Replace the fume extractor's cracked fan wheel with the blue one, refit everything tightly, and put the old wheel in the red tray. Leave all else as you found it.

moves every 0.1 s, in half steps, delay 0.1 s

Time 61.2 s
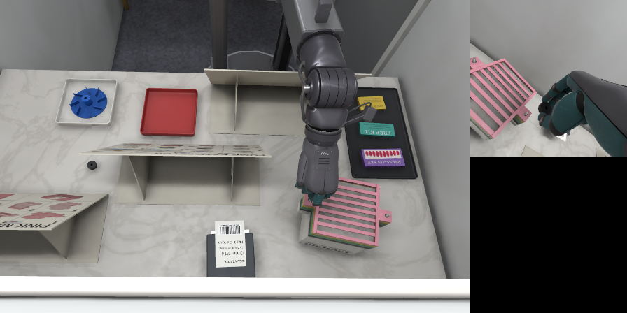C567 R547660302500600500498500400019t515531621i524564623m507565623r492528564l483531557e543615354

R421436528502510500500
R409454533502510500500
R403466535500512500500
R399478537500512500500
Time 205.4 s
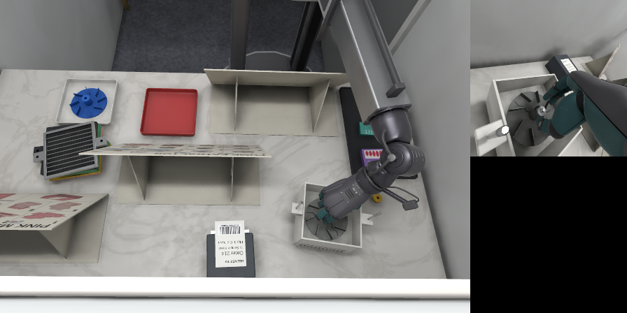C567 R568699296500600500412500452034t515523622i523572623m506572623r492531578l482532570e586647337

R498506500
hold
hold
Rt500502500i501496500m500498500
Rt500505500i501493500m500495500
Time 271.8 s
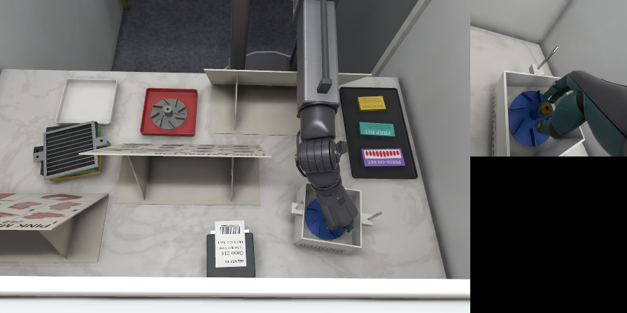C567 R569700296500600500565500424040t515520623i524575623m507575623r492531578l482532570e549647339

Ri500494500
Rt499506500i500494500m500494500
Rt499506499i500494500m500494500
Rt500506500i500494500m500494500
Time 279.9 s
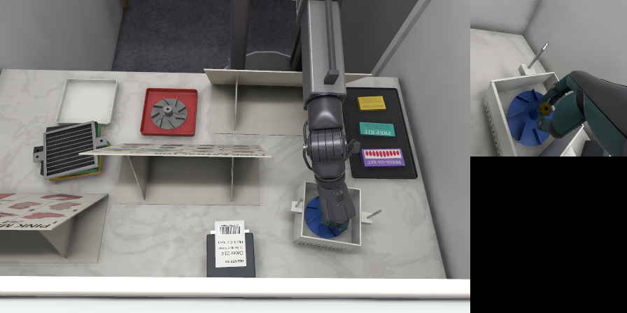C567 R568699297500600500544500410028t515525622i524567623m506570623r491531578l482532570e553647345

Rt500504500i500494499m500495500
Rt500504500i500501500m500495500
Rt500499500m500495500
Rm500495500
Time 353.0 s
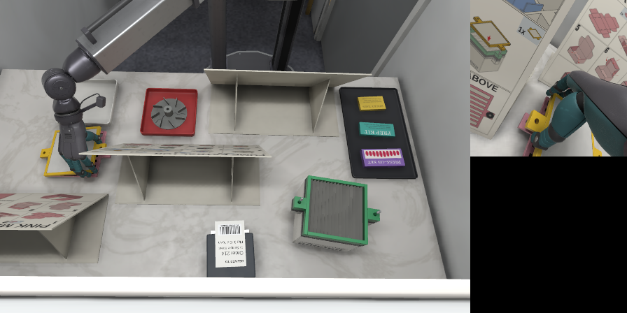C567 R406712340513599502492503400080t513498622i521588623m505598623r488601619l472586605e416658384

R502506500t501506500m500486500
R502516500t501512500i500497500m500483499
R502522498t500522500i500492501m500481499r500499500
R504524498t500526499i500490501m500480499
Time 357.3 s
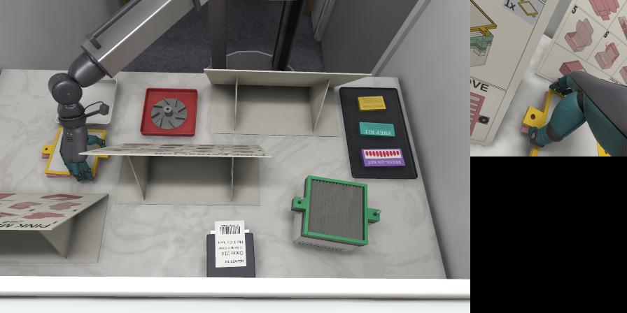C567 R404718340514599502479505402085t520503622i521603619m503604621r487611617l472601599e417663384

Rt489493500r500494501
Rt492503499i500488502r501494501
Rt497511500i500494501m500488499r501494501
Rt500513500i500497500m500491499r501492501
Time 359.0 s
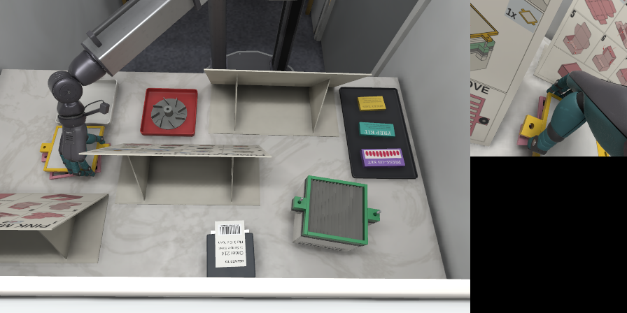C567 R404716339512599501479504402086t515491621i521590622m503593622r487595620l472601599e418661384

R502482500
hold
hold
hold
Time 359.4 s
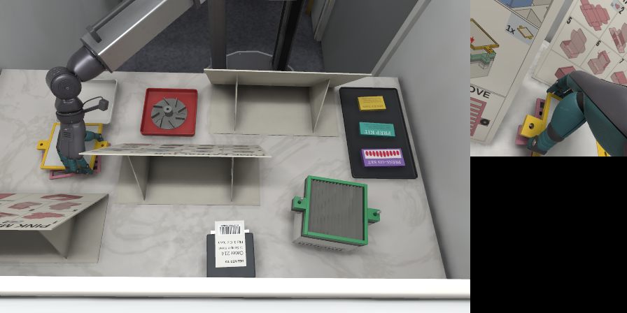C567 R404712340511599501479504402086t515491621i521590622m503593622r487595620l472601599e419658384

R502466498
R502430498
R504406500502500500500
R508396500
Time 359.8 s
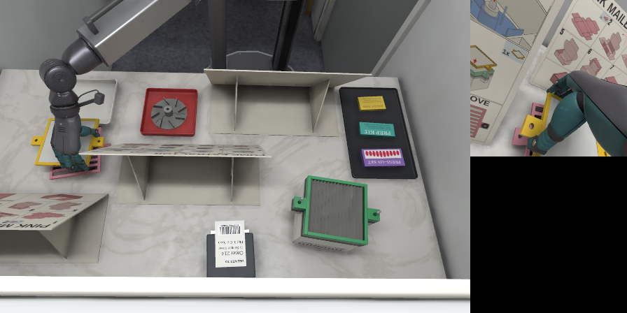C567 R405703340511599501479504402086t515491621i521590622m503593622r487595620l472601599e419651384

R514392502500502500500
R518392505
R526394507500504502500
R534398507502504502500
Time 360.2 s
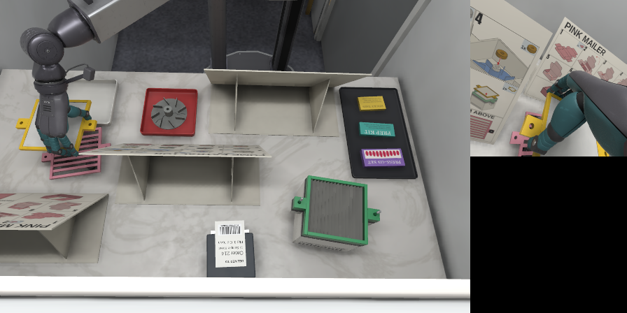C567 R408679341510599501478504403086t515491621i521590622m503593622r487595620l472601599e422632386

R546404510502506502500
R558410510502506502500
R574424502502506502500
R586438491500506502500
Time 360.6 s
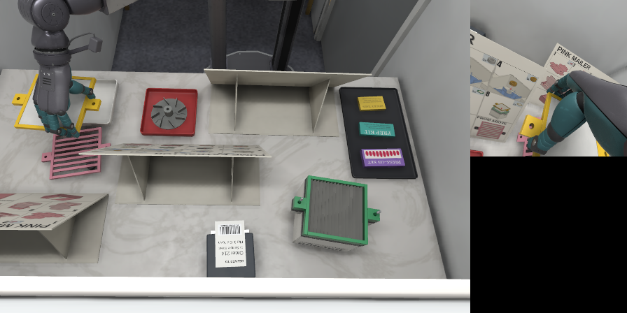C567 R418659343508600502473504404086t515491621i521590622m503593622r487595620l472601599e433613388

R595452481500504502500
R597462473502502502500
R599470467
R601478463500502500500
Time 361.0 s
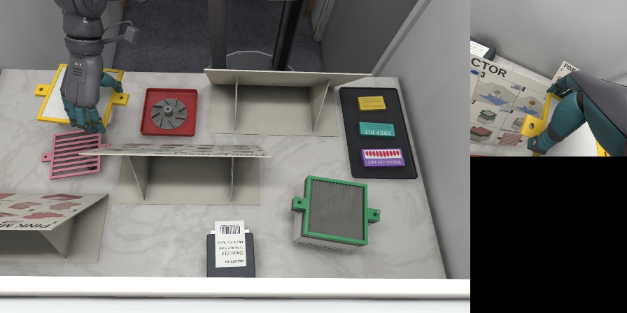C567 R439649339507600502470504405086t515491621i521590622m503593622r488595620l472601599e452604386

R601484461
R599488459500500502500
R601492457
R601492457
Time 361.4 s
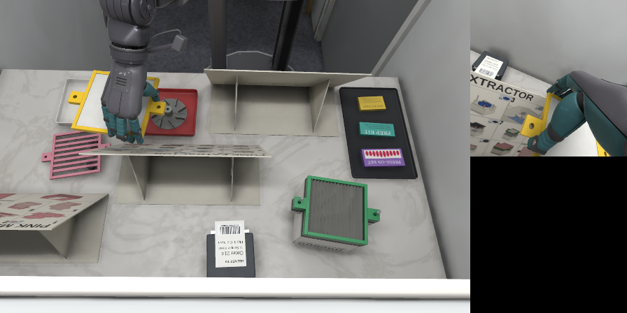C567 R461645330506600502469503405086t515491621i521590622m503593622r488595620l472601599e471601380

R599492459
R599492459
R599492459500500500500
R599490459
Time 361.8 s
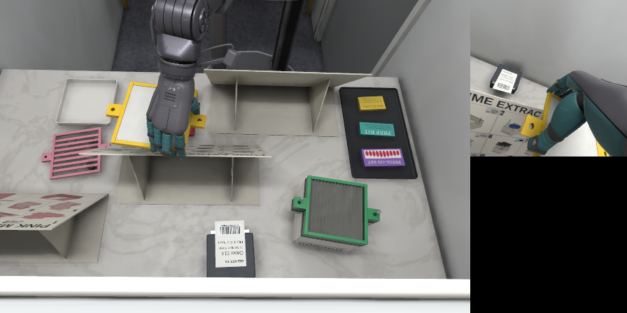C567 R483644322505600502469504405086t515491621i521590622m503593622r488595620l472601599e490599372

R599490459500500500500
R599490457
R599492457500500500500
R599492459
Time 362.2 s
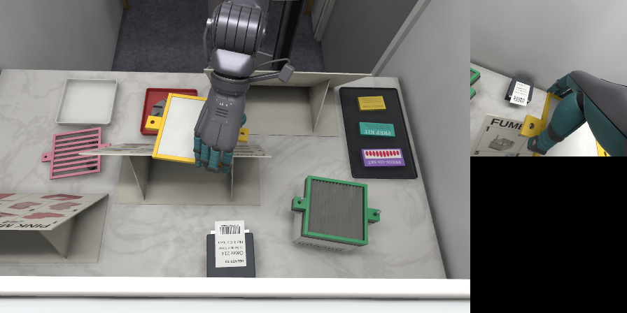C567 R505642313505600502469504405086t515491621i521590622m503593622r488595620l472601599e509597364

R599492459500500500500
R599492459
R599494459500500500500
R597496459
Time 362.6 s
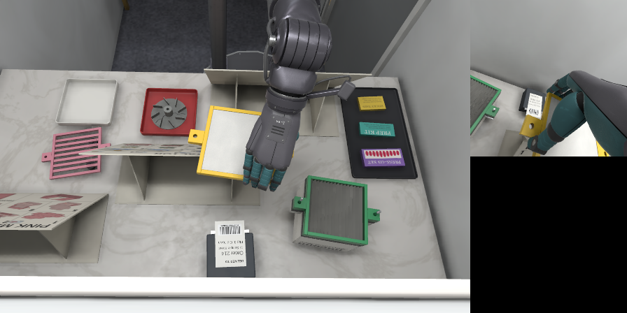C567 R527640304504600502469504405086t515491621i521590622m503593622r488595620l472601599e528596356

R599502459500500502500
R597508461
R597518461
R597530463500502500500
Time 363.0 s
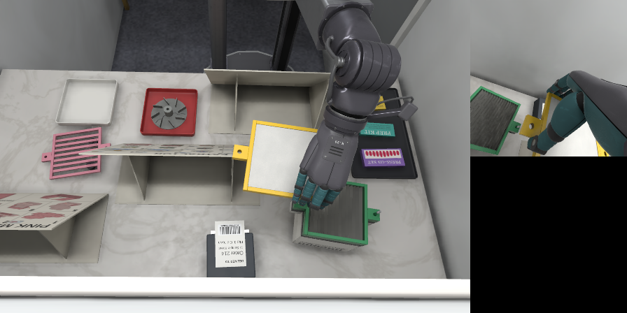C567 R549641296503600503468504405086t515491621i521590622m503593622r488595620l472601599e547595347

R591544467500502502500
R583554471
R575568474500500502500
R569576478
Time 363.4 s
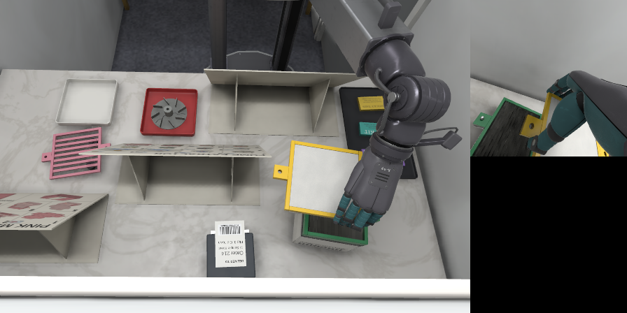C567 R569652289502600503467503406086t515491621i521590622m503593622r488595620l472601599e566603339

R565580482500500502500
R559580484
R542574487500500502500
R524560491
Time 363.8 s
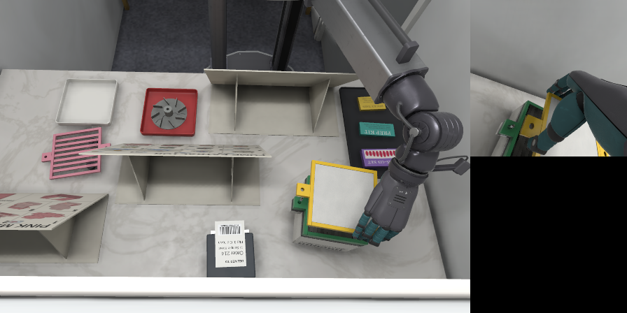C567 R582669285500600503467503406086t515491621i521590622m503593622r488595620l472601599e579618335

R510534496
hold
hold
hold
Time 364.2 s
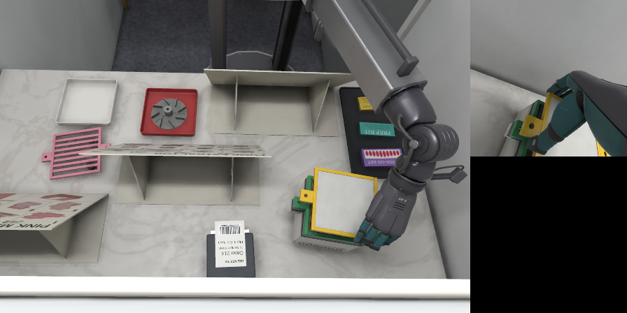C567 R585676284500600503467503406086t515491621i521590622m503593622r488595620l472601599e583626334

hold
hold
R496498500
R494498500
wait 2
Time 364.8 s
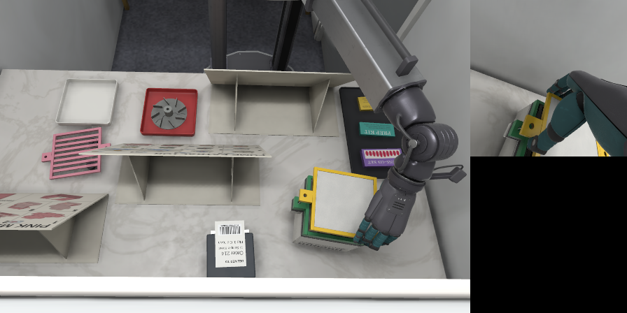C567 R584675284500600503467503406086t515491621i521590622m503593622r488595620l472601599e582625334

hold
R498508500502502502500
R498516500
R498514500
R496510500
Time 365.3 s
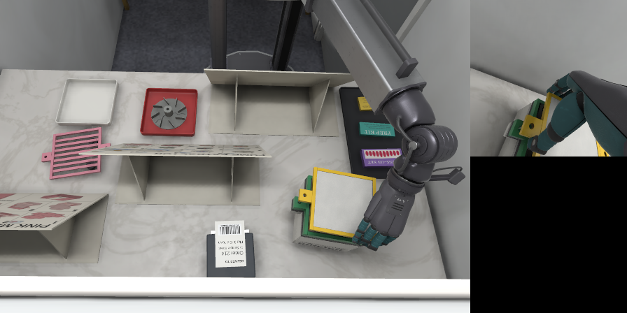C567 R584677284499600504466503406086t515491621i521590622m503593622r488595620l472601599e583627334

R496508500
R498508500
R498506500500500496500
R498504500498500494500
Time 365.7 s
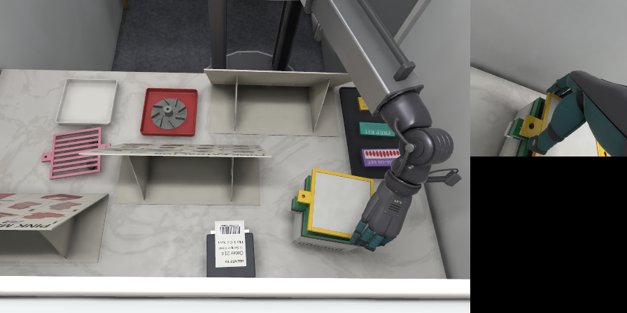C567 R584679284499600504466503406086t515491621i521590622m503593622r488595620l472601599e583629334

R496504500498500494500
R496502500500500494500
hold
R498500500
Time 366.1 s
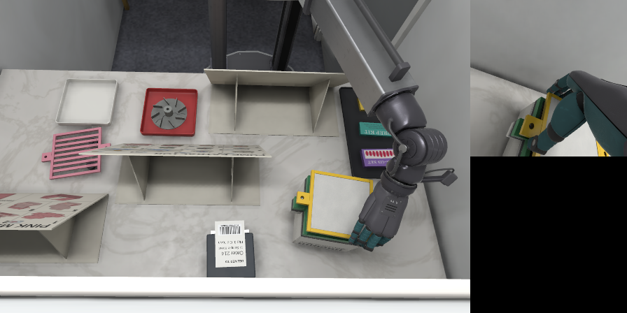C567 R584680284503600503466504406086t515491621i521590622m503593622r488595620l472601599e581629334

hold
hold
R498506498500498500500
R496512498500496502500
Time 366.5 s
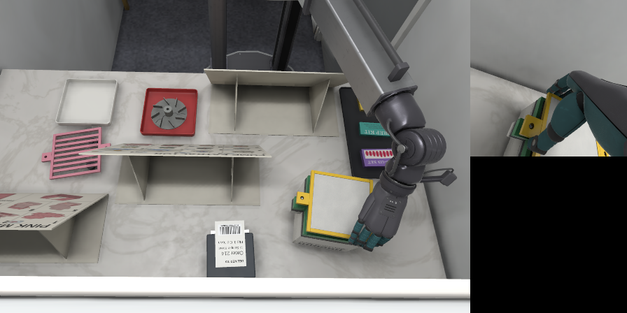C567 R584681284504600503467504406086t515491621i521590622m503593622r488595620l472601599e580630334

R498510496
R502506496
R502504500500502500500
R500504504
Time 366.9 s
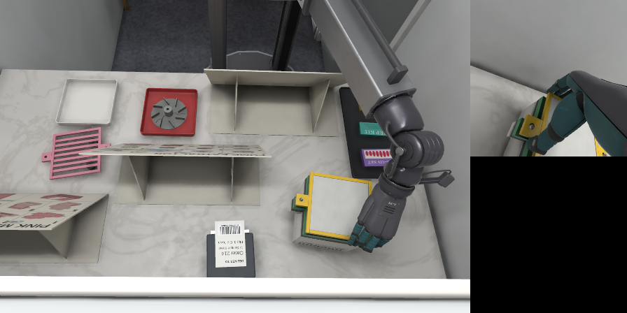C567 R584682284503600503468504405086t515491621i521590622m503593622r487595620l472601599e581631334

R496504504
R494500502
R494498498
R496500496500498500500
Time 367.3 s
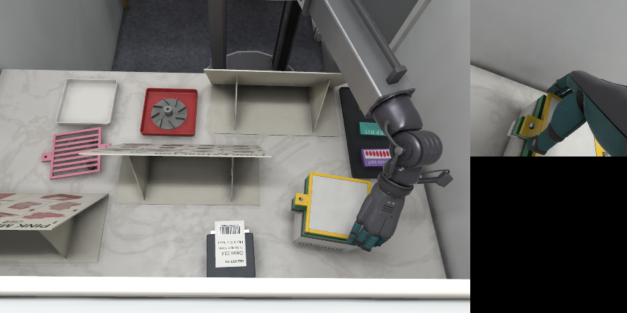C567 R584683285503600503467504406086t515491621i521590622m503593622r488595620l472601599e581632335

R498504496
R500510500500500500500
R500512500500502500500
R498510500
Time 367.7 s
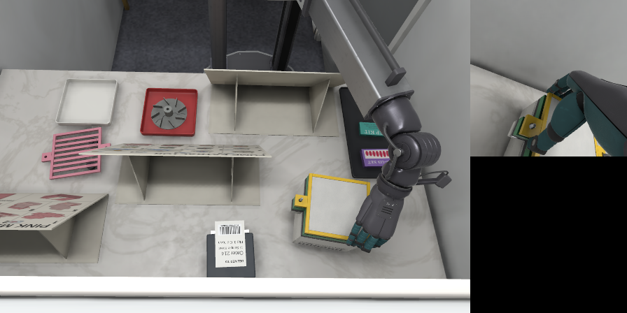C567 R584685284503600503467504406086t515491621i521590622m503593622r488595620l472601599e580633334

R498506500
hold
hold
hold
Rt495494499i500513497m500514500r500503501
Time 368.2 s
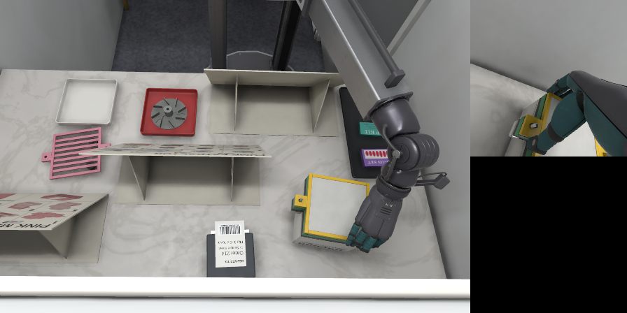C567 R584686284503600503467504406086t515491621i521590622m503593622r488595620l472601599e581634334

Rt494489496i500519494m500518498r501499502
Rt494486495m500521496r501496503
Ri500509497m500507499r501501501
Ri500498501m500496501r500508499
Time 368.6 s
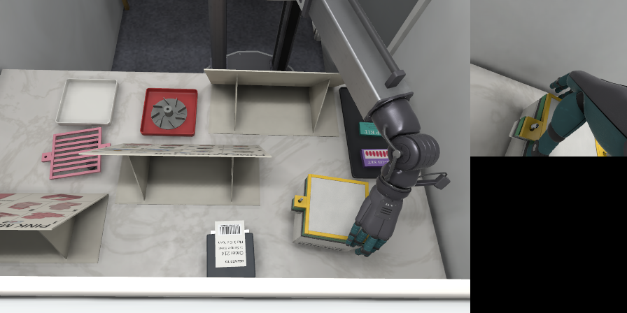C567 R584686284503600503467504406093t511480618i521608617m503611620r488595622l472601599e581634334

Rt498498499i500494502m500491502r499516495
Ri500494502
Rt499499500r499506498
Rt500498500r500499500
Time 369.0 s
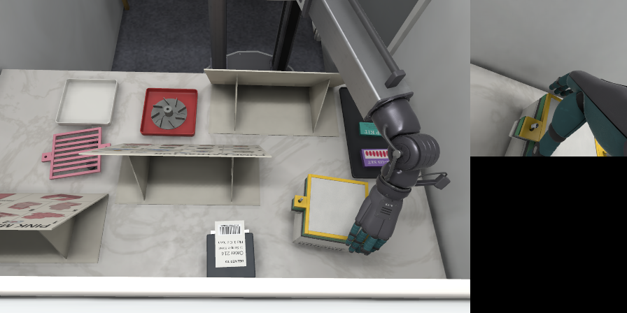C567 R584686284503600503467504406093t510477617i521602619m503604621r488610618l472601599e581634334

hold
Rt499499499m500499501
Rt498499499
R496494500t498498498
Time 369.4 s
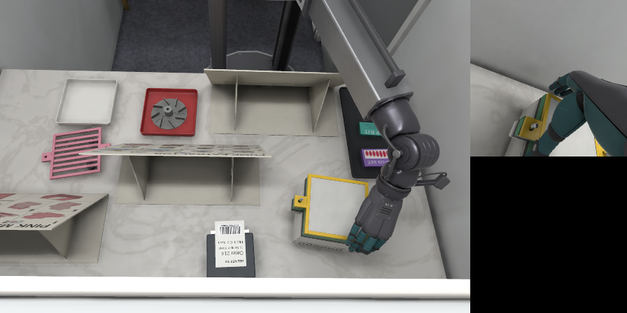C567 R584686284503600503467504406093t511475617i521602619m503603622r488608618l472601599e581634334

R486472502t499497498
R470448503
R444442506
R418450509
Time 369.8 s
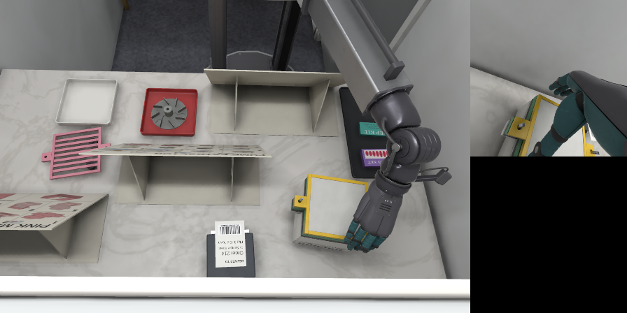C567 R580678285503600503467504406093t510472615i521602619m503602622r488608618l472601599e578629335

R406456513500500498500m501500500
R402460513
R400462513500498498500
R400462513r500501500
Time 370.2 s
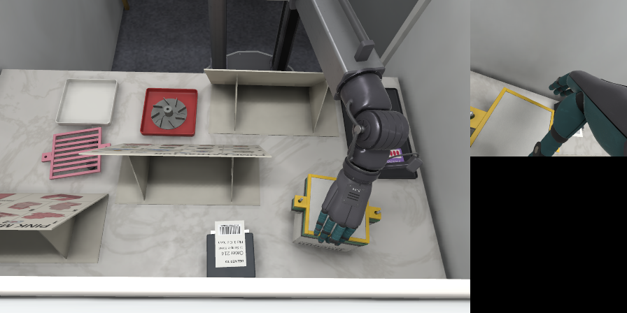C567 R560669287504600503467504406093t510472615i521602619m504602622r488608618l472601599e561621338

R402462513
R402462511
R402462511498500500500
R402462513498500498500
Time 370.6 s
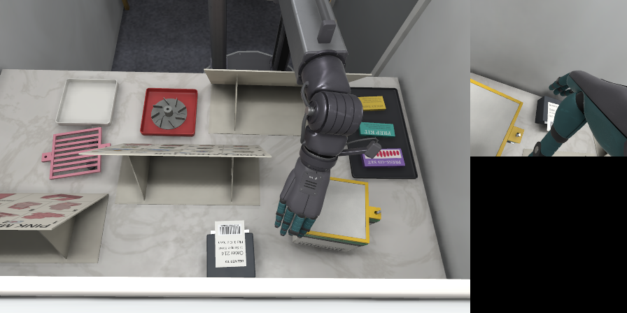C567 R539661290505600503468504405093t510472615i521602619m504602622r488609618l472601599e542614341

R400462513
R402466513
R399468515500500500500
R399472517
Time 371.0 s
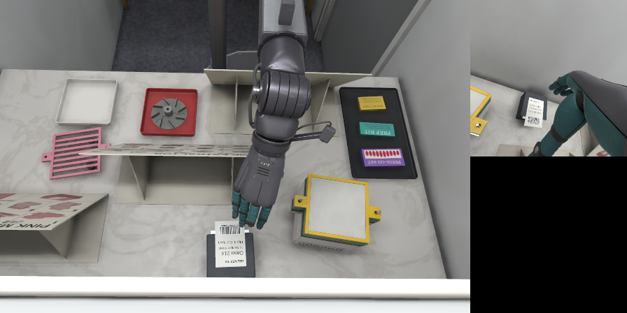C567 R517653293506600502468503405093t510472615i521602619m504602622r488609618l472601599e523607344

R397476517500498500500
R397480519
R395486521500500498500
R395490523500500498500
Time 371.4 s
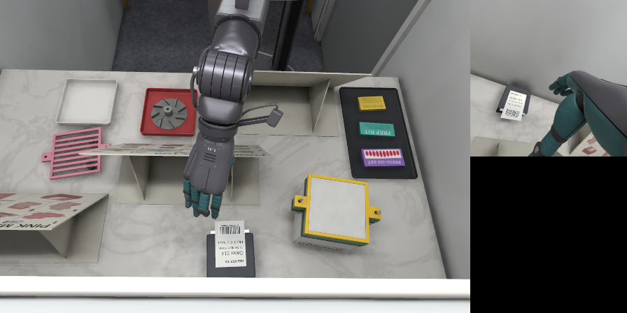C567 R495648297506600502469503405093t510472615i521602619m504602622r488609618l472601599e504602348

R395494525500498500500
R397500525500498500500
R399506527500498498500
R401510527500498498500
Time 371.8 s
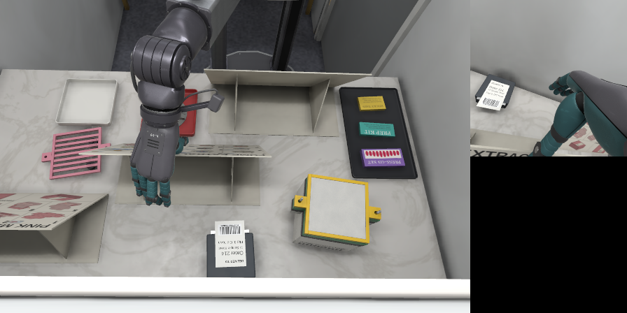C567 R473647303508600501471504404093t510472615i521602619m504602622r488609618l472601599e484601352

R399514529500498500500
R399516529500498500500
R401516529500498500500
R401516531500498500500
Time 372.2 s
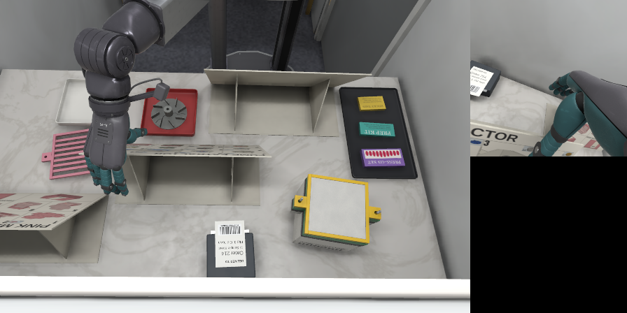C567 R450650309509600501472504404093t510472615i521602619m504602622r488609618l472601599e464603357

R403522531500496498500
R405528533
R409536533500496500500
R413544535498496500500
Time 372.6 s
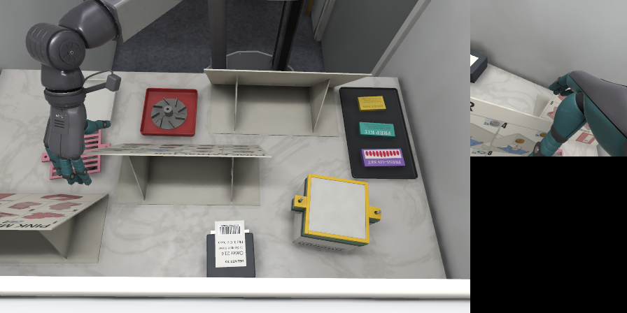C567 R429655316510600501475504403093t510472615i521602619m504602622r488609618l472601599e444608363

R423556537498494498500
R431566540500494498500
R445576538500494498500
R459584537500492498500
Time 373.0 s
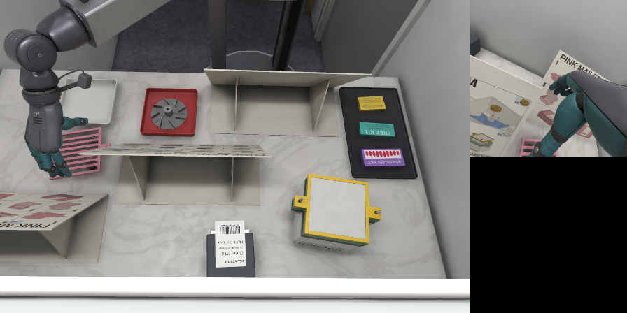C567 R413668325511599501479503402093t510472615i521602619m504602622r488609618l472601599e427618370

R471590537500492500500
R481596535500492500500
R489598536500492498500
R493598534500492498500
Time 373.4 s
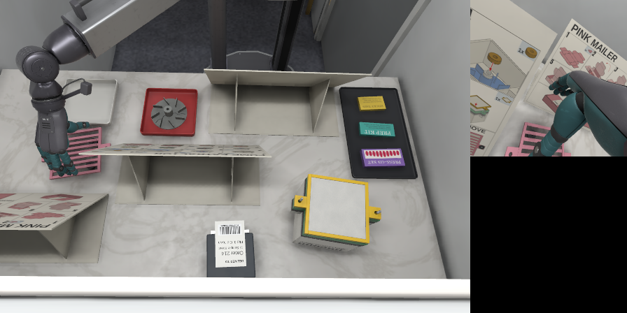C567 R407689333512599501486503401093t510472615i521602619m504602622r488609618l472601599e419635378

R493596534500492498500
R493592530500492498500
R495580522
R498564514500498500500
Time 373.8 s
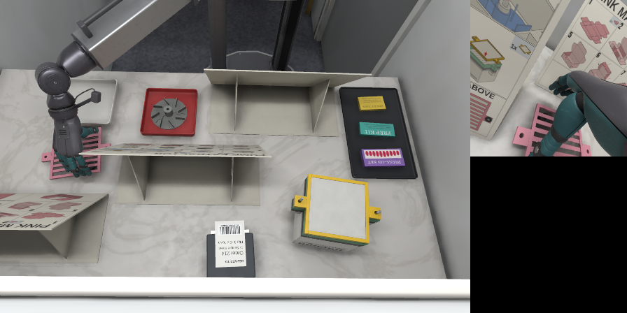C567 R405709340514599502492503400093t510472615i521602619m504602622r488609618l472601599e415654384

R500536506
hold
R502500498
hold
hold
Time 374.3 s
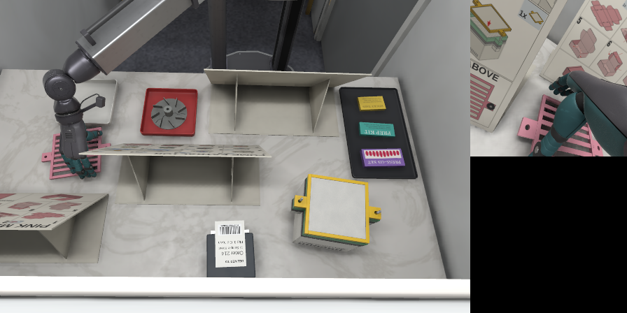C567 R405716341514599502492503400093t510472615i521602619m504602622r488609618l472601599e415661386

hold
R504500498
hold
hold
R502500498
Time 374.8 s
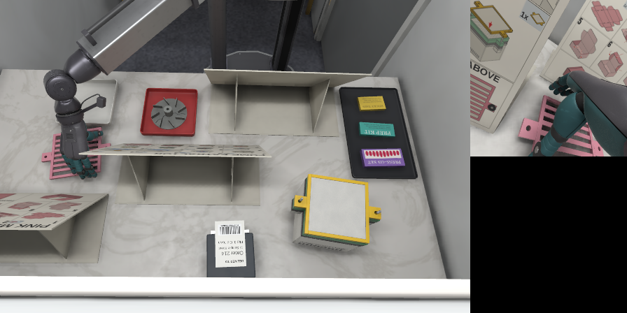C567 R406716341514599502492503400093t510472615i521602619m504602622r488609618l472601599e415661385

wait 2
R500518500498500500500
R500534500
R500526498498500502500
hold
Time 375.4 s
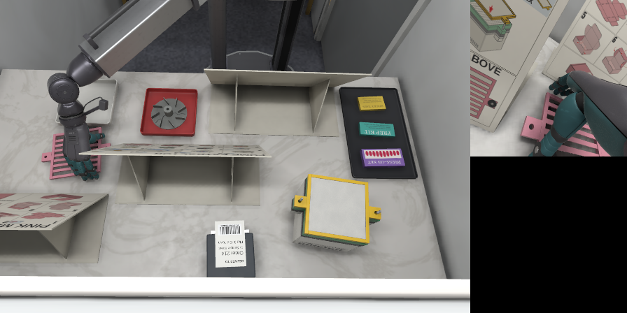C567 R405720341514599501492502400093t510472615i521602619m504602622r488609618l472601599e415665386

hold
hold
Rt499508503i500487504m500489501r499501499
Rt500515506
Rt501524507r499500499
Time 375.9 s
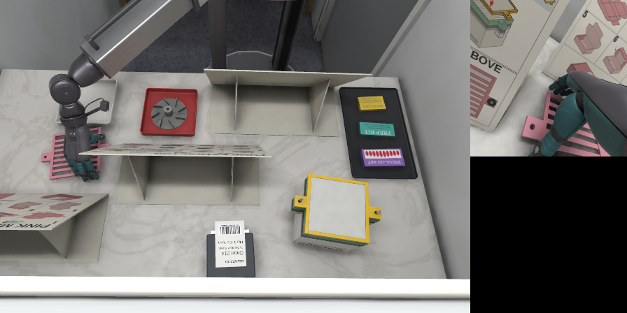C567 R405721341513599500492501400093t510473615i521600620m504601622r488609618l472601599e415666386

Rt502523504r500495501
Rt502520501r500492502
Rt503527498i499497500m500496499r501491502
Rt503528495i499491501m500490499r501492501
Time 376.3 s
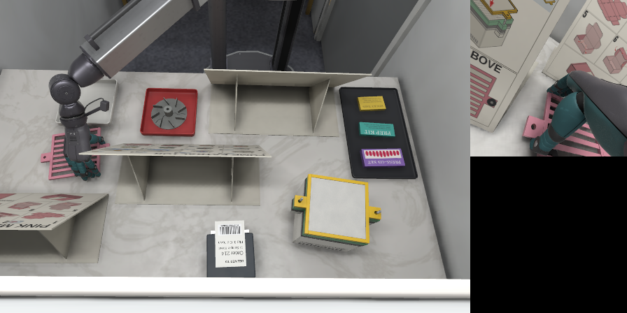C567 R405721341513599500492501400087t511493621i522593622m504596623r487605619l472601599e415666386

Rt503527494i499485502m500486499r501492500
Rt501526493r501490501
Rt499525493
Rt497525493r501492502
